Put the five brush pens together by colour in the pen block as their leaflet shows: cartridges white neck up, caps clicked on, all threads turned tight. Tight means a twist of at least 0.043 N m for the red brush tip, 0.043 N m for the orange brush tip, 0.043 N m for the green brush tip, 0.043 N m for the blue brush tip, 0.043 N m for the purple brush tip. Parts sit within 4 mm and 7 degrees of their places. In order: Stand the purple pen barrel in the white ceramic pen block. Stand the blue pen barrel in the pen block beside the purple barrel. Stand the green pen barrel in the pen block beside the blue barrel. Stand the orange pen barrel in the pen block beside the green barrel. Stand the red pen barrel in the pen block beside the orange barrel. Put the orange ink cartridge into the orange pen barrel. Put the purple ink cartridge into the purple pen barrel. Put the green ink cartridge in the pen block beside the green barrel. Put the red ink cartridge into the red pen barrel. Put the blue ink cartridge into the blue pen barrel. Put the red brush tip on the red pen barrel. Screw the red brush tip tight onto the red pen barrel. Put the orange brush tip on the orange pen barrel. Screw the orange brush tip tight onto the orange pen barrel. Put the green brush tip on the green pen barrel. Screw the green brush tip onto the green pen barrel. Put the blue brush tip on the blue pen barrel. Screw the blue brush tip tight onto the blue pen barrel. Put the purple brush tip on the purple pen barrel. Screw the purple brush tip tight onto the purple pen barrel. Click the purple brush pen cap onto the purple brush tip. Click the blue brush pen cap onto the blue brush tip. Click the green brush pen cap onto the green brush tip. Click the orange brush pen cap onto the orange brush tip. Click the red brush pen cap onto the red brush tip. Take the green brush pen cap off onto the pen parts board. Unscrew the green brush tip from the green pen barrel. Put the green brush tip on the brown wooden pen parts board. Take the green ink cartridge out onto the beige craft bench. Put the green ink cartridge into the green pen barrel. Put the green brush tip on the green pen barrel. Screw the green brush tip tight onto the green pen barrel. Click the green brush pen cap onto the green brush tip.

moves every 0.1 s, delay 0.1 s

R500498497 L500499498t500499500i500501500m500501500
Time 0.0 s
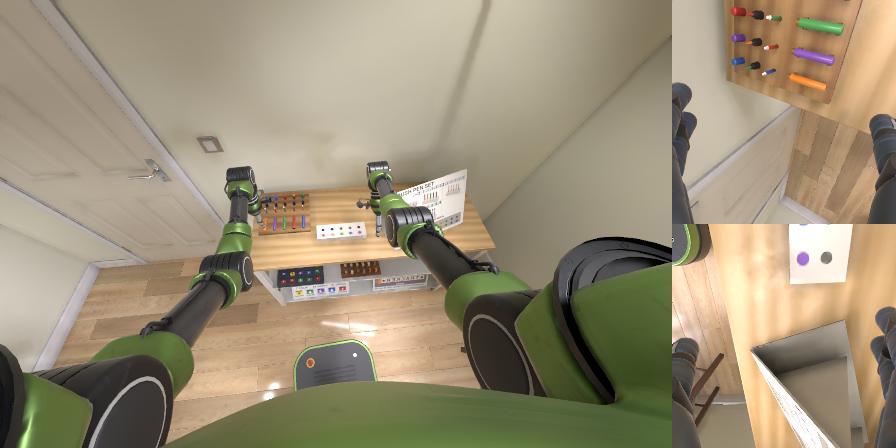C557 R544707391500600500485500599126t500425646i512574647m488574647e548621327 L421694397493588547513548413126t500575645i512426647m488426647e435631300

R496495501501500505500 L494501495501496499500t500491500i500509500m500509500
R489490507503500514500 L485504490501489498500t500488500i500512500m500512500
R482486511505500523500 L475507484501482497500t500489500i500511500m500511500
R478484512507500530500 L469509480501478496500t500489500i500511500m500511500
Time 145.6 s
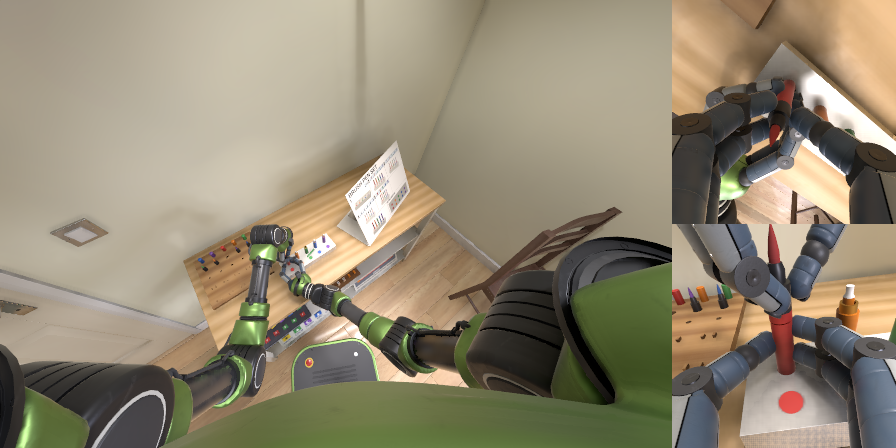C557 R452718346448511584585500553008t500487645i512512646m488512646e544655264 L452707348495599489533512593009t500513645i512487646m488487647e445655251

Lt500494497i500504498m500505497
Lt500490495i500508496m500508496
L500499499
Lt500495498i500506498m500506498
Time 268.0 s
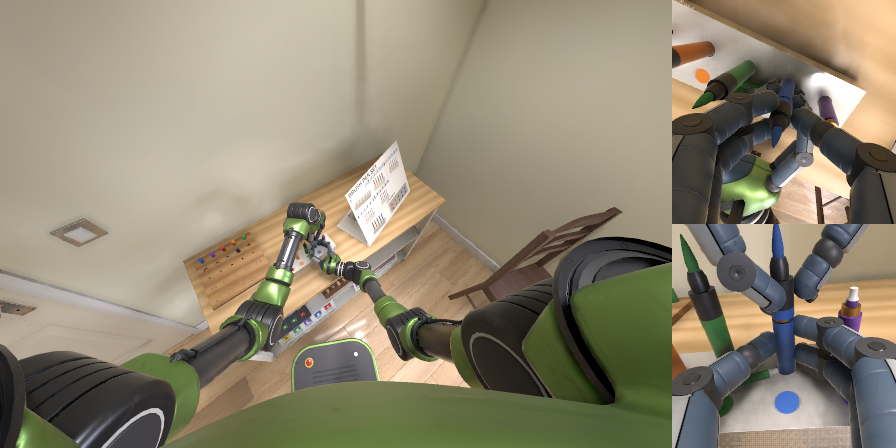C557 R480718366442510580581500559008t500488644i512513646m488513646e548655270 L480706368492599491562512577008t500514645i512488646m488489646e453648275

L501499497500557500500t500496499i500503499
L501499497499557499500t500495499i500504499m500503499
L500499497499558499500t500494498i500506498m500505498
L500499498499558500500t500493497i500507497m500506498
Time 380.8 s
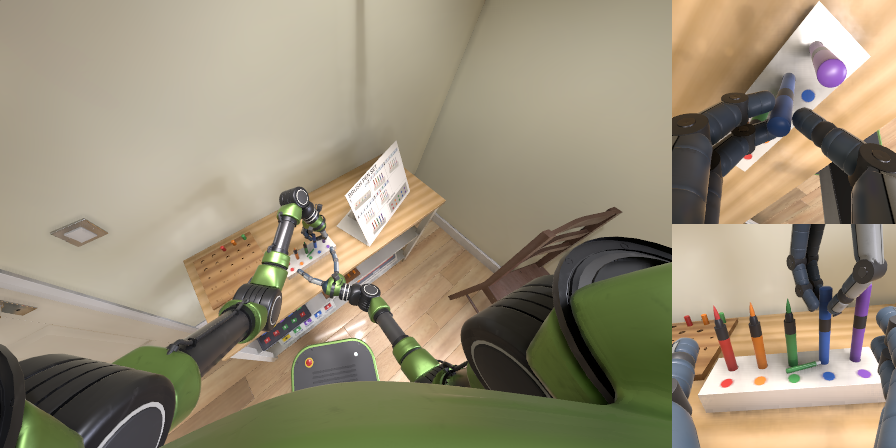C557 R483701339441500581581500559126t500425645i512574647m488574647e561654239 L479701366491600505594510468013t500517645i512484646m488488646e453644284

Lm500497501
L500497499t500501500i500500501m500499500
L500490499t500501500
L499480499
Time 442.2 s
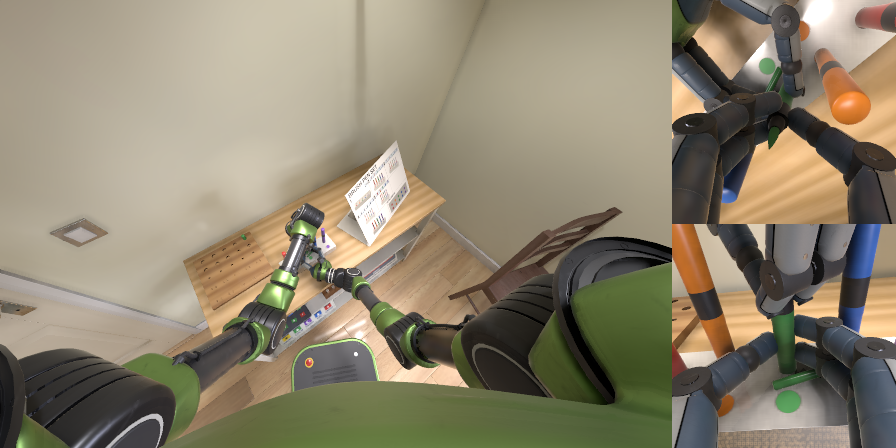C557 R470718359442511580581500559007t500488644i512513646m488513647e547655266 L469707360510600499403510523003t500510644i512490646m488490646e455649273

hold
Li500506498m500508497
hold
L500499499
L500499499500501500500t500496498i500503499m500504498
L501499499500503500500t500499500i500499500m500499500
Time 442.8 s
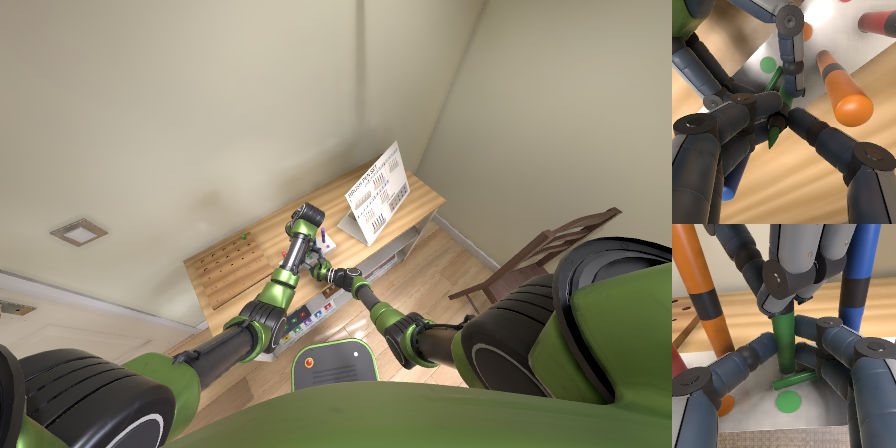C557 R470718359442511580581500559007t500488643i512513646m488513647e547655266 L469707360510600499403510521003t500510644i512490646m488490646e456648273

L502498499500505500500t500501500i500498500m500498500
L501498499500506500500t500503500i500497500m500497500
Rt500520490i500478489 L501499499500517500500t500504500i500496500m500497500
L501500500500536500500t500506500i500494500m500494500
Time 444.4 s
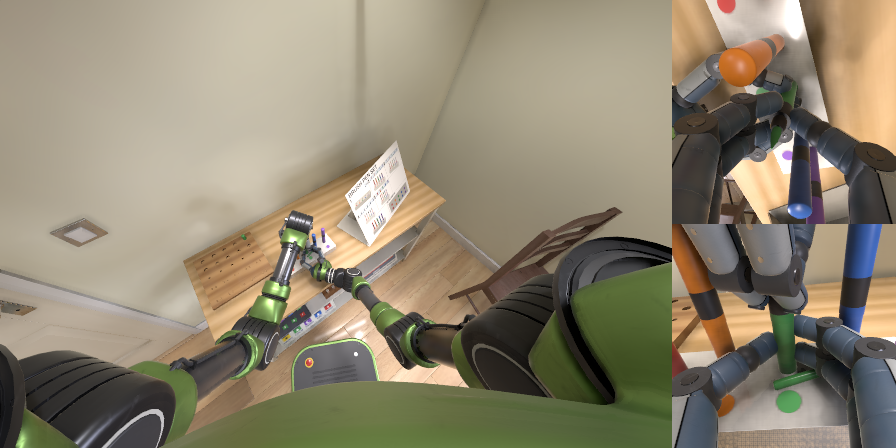C557 R470718359441511580581500559007t500488644i512512646m488513647e548655267 L470707360503599490470511595004t500512644i512491646m488490646e452652265

L498499498502434500500
L498499498501434500500
L499498498501445500500t500495498i500504498m500504498
L499498498500464500500t500501500i500501500m500501500
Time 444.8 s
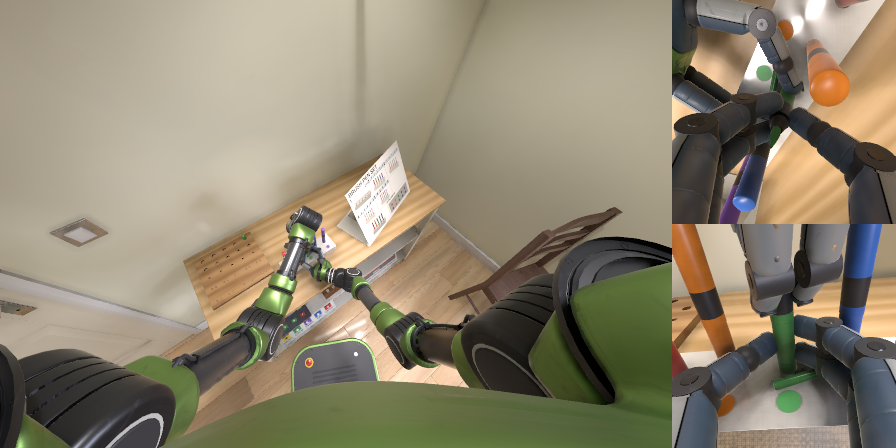C557 R470718359442511580581500559007t500488644i512512646m488513647e547655267 L469707360510599497410510543004t500511644i512491646m488490646e454650270

Lt500502500i500499500m500499500
L501499499500498500500t500502500i500497500m500497500
L502499499500516501500t500503500i500496500m500496500
L502499500499538501500t500505500i500493500m500494500
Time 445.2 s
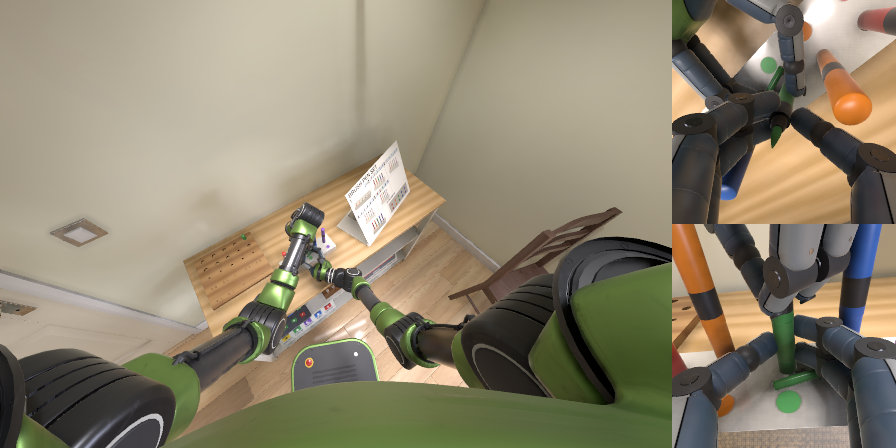C557 R470718359442511580581500559007t500488644i512513646m488513647e548655266 L469707360510599499404510525009t500514644i512488646m488488646e455649273

L501499500499556501500t500505500m500494500
L501500500499564501500t500503501
L501499500500566501500t500497501i500504500m500504500
Rt500520491m500477488 L501499500500566501500t500497501m500504500
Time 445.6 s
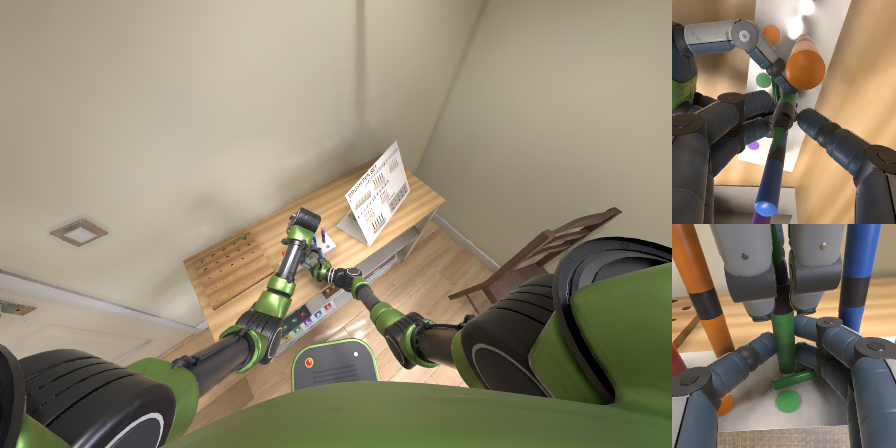C557 R470718359442511580581500559007t500488644i512513646m488513647e547655266 L470707360506599491440510580019t500519645i512482646m488482646e454651268

L501499501500555501500t500496500
L500499502501536500500t500495500i500505500m500504500
Lt500495500m500504500
L499500500500502499500t500498499i500502499m500501500
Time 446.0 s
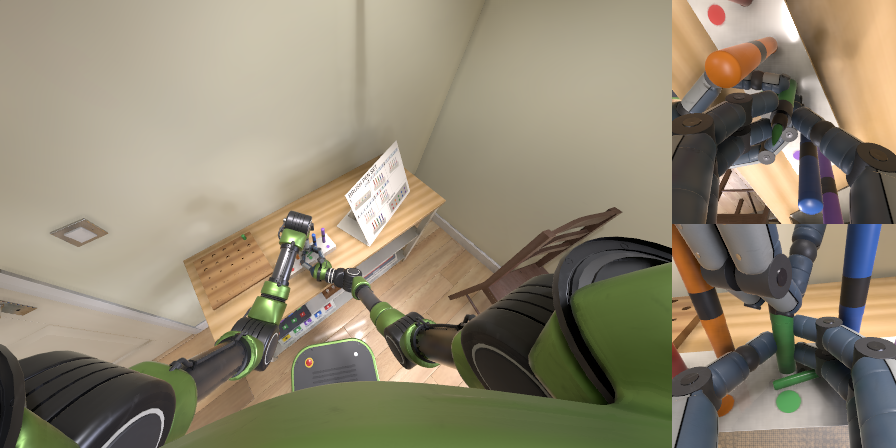C557 R470718359442511580581500559008t500488644i512512646m488512646e548655267 L470707361499599490497510599009t500514646i512488647m488487646e451652265

L499500499500484500500t500495497i500505497m500503498
L498500498500461499500
L498499498501444499500t500494497
L498498498502436499500i500505499m500504499
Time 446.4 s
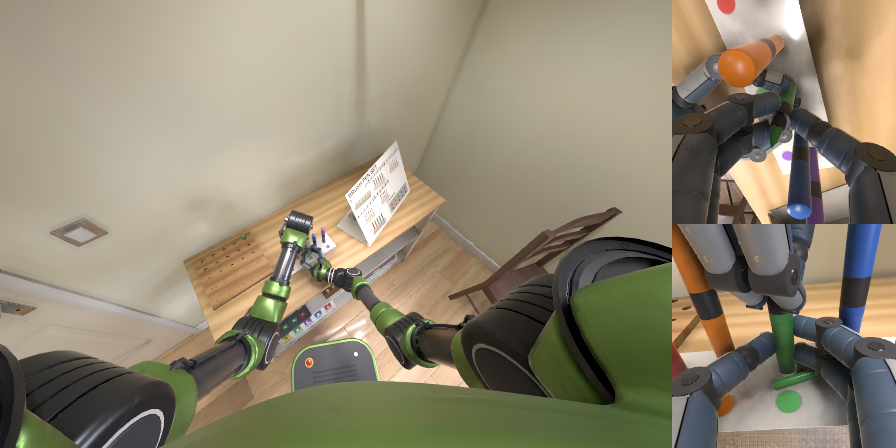C557 R470718359442511580581500559008t500487644i512512646m488512646e548655266 L470707360503599490470511595006t500512644i512489645m488489645e452652265

L499498498502434500500t500493497i500505498m500505498
L499499498501434500500t500492497i500507498m500506498
L499499498501445500500t500496499i500503499m500503499
L499499499501464500500t500501500i500499500m500499500
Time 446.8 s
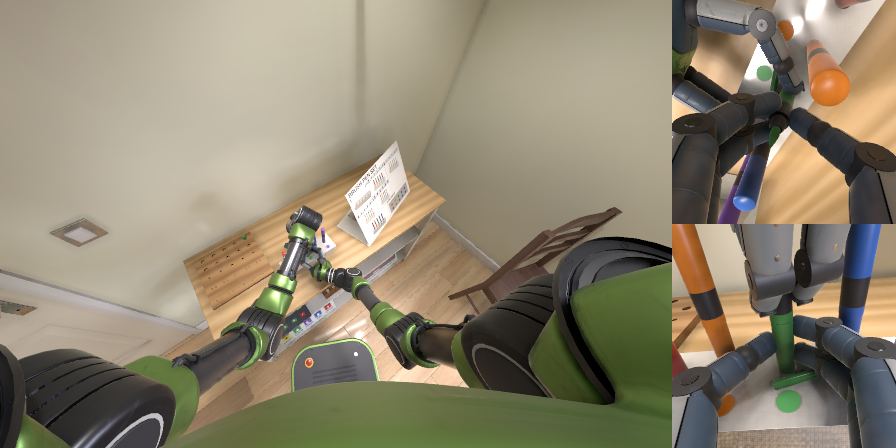C557 R470718359442511580581500559008t500487644i512512646m488512646e547655266 L469707360510599497410510543005t500511644i512490646m488489645e454650270

L500498499t500502500i500498500m500498500
L501498499500498500500t500503500i500497500m500497500
L502499499499516500500t500504500i500496500m500496500
L502499499499538501500
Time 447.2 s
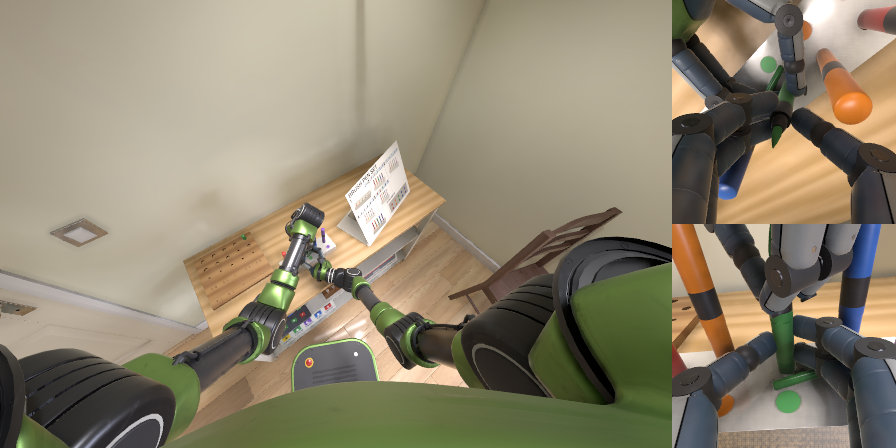C557 R470718359442511580581500559008t500487644i512512646m488512646e547655266 L469707360510599500404510525010t500515644i512487646m488487645e455649273

L501500500499556501500
L501499500499564501500i500498500
L501499500499566501500t500497501i500503501m500503501
L501499500500566501500m500503501
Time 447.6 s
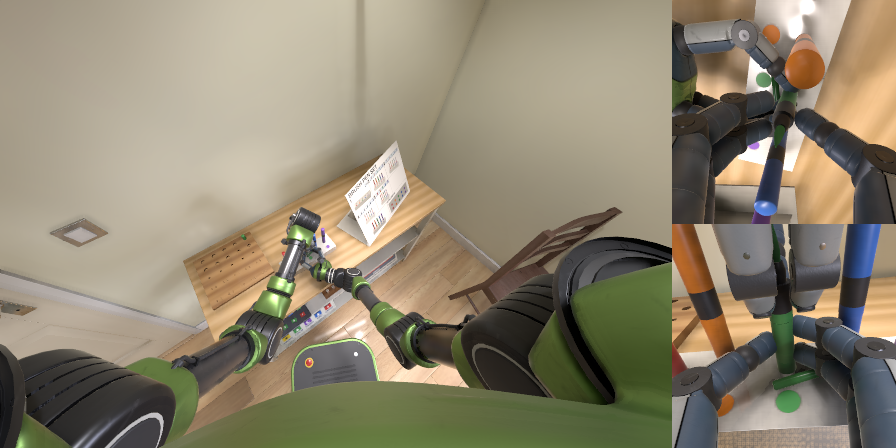C557 R470718359442511580581500559008t500487644i512512646m488512646e547655266 L470707360507599492432510573015t500517644i512484646m488484646e454651268

L500499501501555501500t500497501m500503501
L500499501501536500500t500500501
L500499501t500496499i500504499m500503499
L500500500500502500500t500491496i500508497m500506497
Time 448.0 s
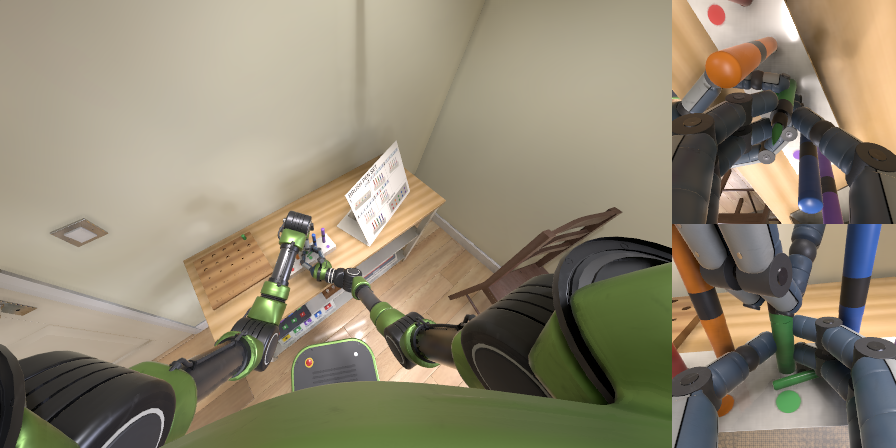C557 R470718359442511580581500559008t500487644i512512646m488512646e548655267 L470707360499599490497510599010t500515646i512487647m488487647e451652265

L499500499500484500500t500487494i500511495m500509496
L498499498501462499500t500493497i500507497m500505498
L498499498501444499500i500507497
L498499498501436499500
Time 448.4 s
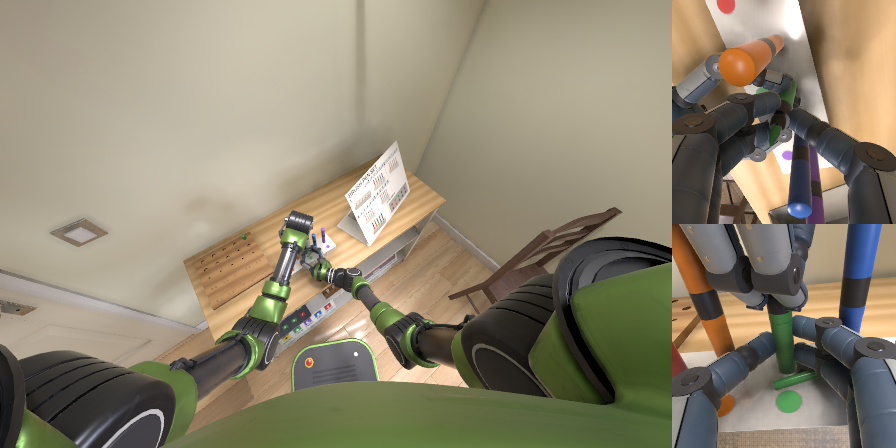C557 R470718359442511580581500559008t500487644i512512646m488512646e548655266 L470707360503599490470510595004t500511644i512489646m488491645e452652265

Ri500480491 L498499498501434500500t500493497i500508497m500504499
L498499498502433500500t500491497i500509497m500505499
L499498498502444500500t500496498i500504498m500502499
L499498498501464500500t500501500i500500499m500500499
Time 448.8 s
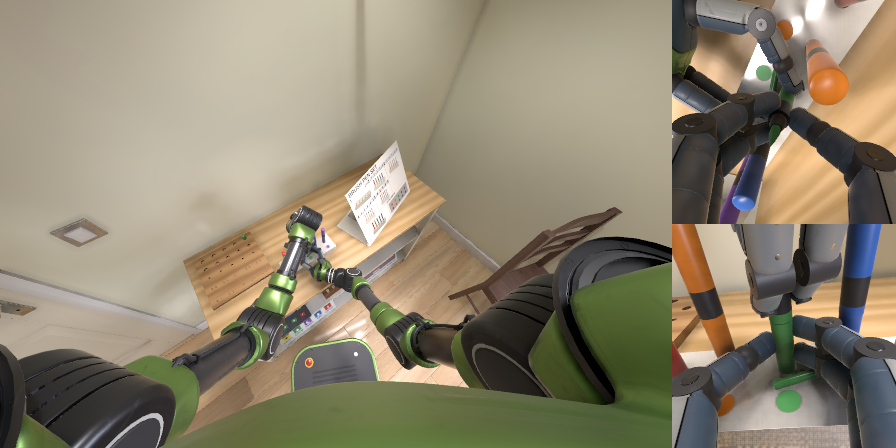C557 R470718359442511580581500559008t500487644i512512646m488512646e547655266 L469707360510599497410510543004t500511644i512489646m488491645e454650270

L500498498t500502500i500498500m500498500
L501499499499498500500t500503500i500497500m500497500
L502499499499516500500t500503500i500496500m500496500
L502499500499538501500t500505500i500495500m500494500
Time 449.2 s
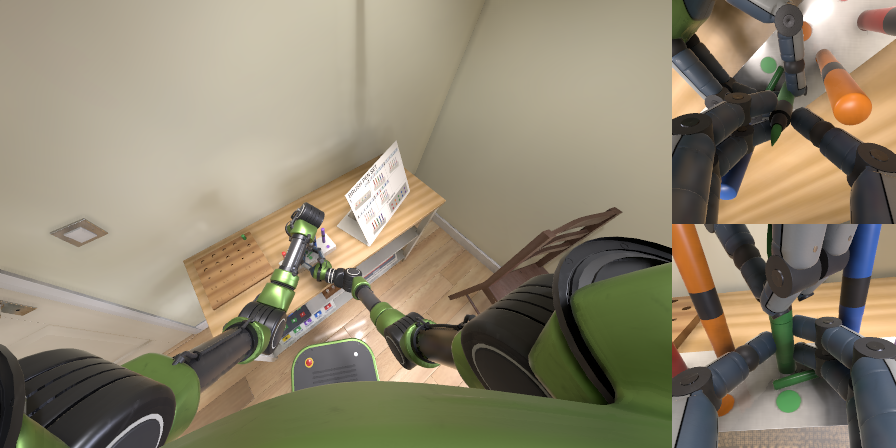C557 R470718359442511580581500559008t500487644i512512646m488512646e548655266 L469707360510599499404510524010t500514645i512486646m488489645e455649273

L501499500499556501500m500494501
L501499500499564501500t500503500
L501499500500566501500t500497501i500504500m500502501
L501500500500566501500t500497501m500503501
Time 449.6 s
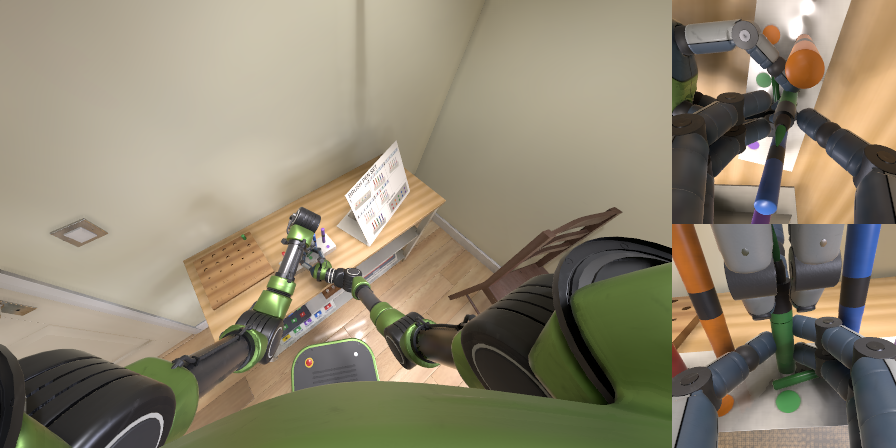C557 R470718359442511580581500559008t500487644i512512646m488512646e547655266 L470707360506599491440511579019t500519645i512482646m488483646e454651268

L501499501500555501500t500496500m500504500
L500499502501536500500t500495500i500504500m500504500
L500499501501518499500t500498500i500501500m500501500
Lt500495498i500504499m500503499
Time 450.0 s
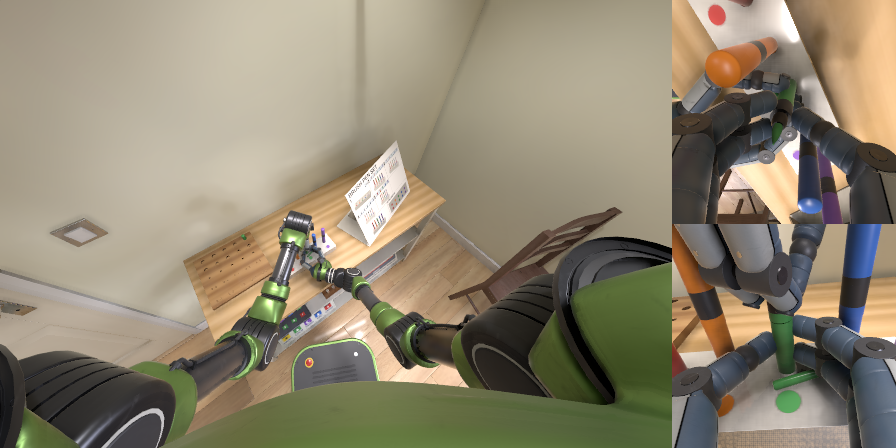C557 R470718359442511580581500559008t500487644i512512646m488512646e548655267 L470707361499599490497510599010t500514645i512487647m488487646e451652265

Lt500492496i500507497m500506497
Lt500496498i500504498m500503499
Lt500496498i500505498m500503499
Lt500495498i500506498m500503499
Lt500493498i500507498m500505499
hold
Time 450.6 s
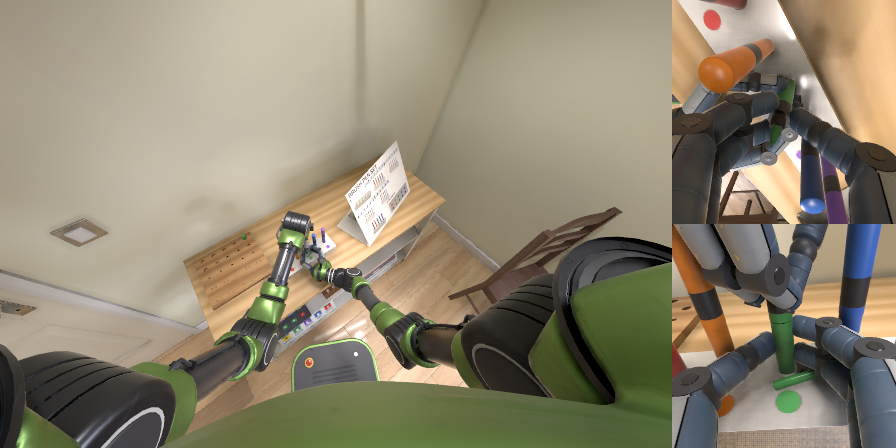C557 R470718359442511580581500559008t500487644i512512646m488512646e547655266 L470707361499599490500510599005t500511644i512488646m488490646e451652264

Lm500504499
L500500499m500504498
Li500507497
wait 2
L500499499500497500500
L499499499500491500500
L499499498500472500500
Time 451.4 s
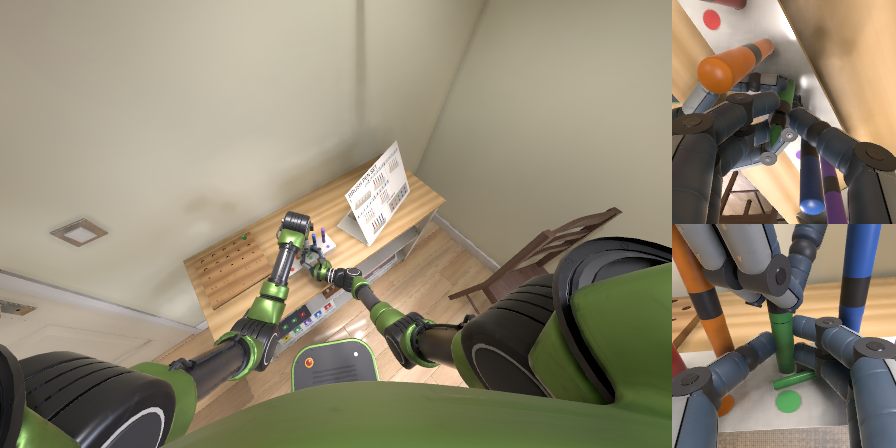C557 R470718359442511580581500559008t500487644i512512646m488512646e547655267 L470707361499599490499510599005t500511645i512488646m488490645e451652264

L498499498501452500500
L498499498501439499500
L498499498501435499500t500493497i500507498m500505498
L498499498501434499500t500491496i500508497m500506498
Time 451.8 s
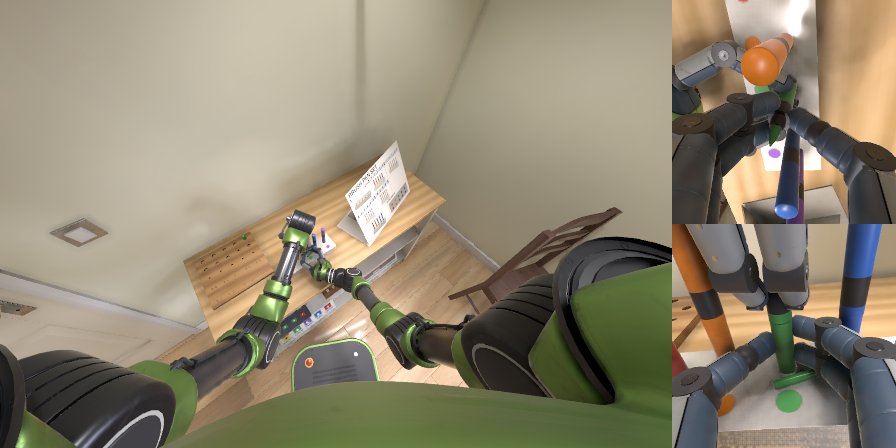C557 R470718359442511580581500559008t500487644i512512646m488512646e548655266 L469707360505599491452510587005t500511645i512489646m488490645e452651266

L498499498501437500500t500493497i500506498m500505498
L499499498501454501500t500498499i500502499m500502499
L500499499501474501500t500501500i500499500m500499500
L501499499500492500500t500503500i500498500m500498500
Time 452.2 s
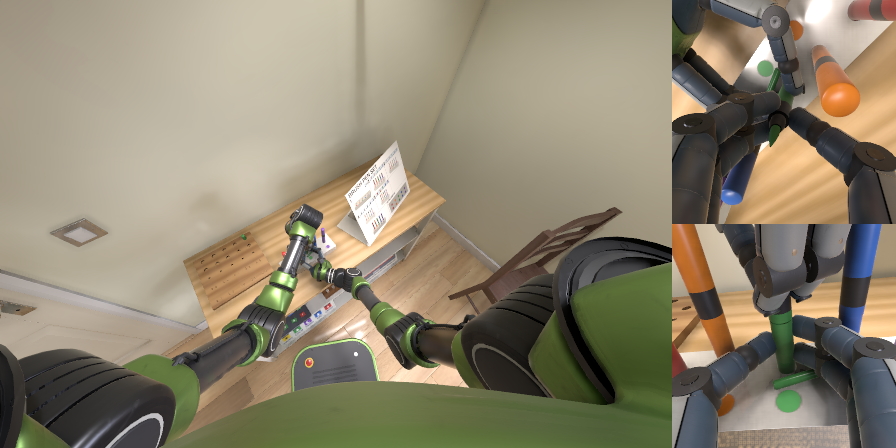C557 R470718359442511580581500559008t500487644i512512646m488512646e547655266 L469707360510599498407510535005t500511644i512489646m488490646e455649272

L502499499500506500500t500503500i500496500m500497500
L502499499499527500500t500504500i500495500m500496500
L502499500499548501500t500505500i500495500m500495500
L501499500499561501500t500505501m500495501
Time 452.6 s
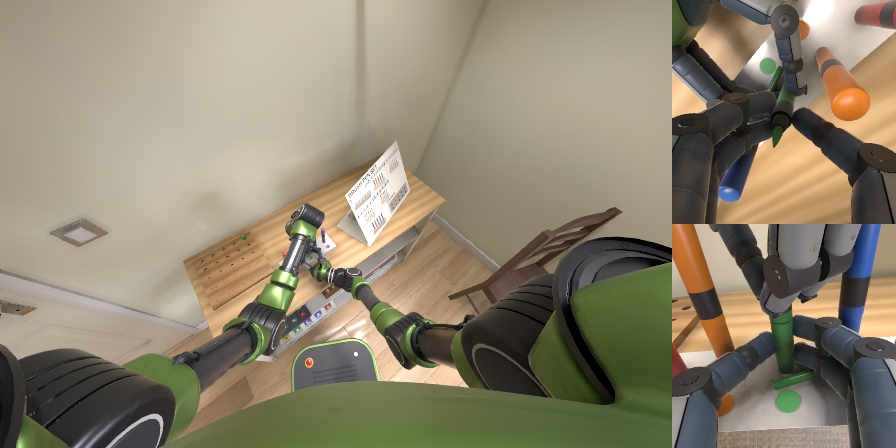C557 R470718359442511580581500559008t500487644i512512646m488512646e547655266 L469707360510599498406510534012t500515645i512485646m488487646e455649272

L500499500499565501500t500498501i500503501m500503501
L500500500500566501500m500503501
L501499501500563501500t500495500i500504500m500505500
L501499501501546500500t500495500i500506500m500505500
